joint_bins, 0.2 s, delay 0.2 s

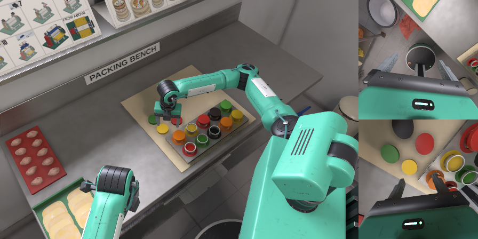R joints 60 59 -59 111 -103 99 -58, 536 -330 90, 0 1 -100, -97 -26 0, 75. L joints 101 40 -84 116 -76 98 -102, 482 135 262, 0 0 -100, 0 -100 0, 110. Torso joints 639. Base. Camera 261 348 1083, 19 -57 -80, -94 -35 3

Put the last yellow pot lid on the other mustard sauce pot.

125 126 126 123 124 123 125 174 128 128 128 128 128 128 128 255 128 128 128 128
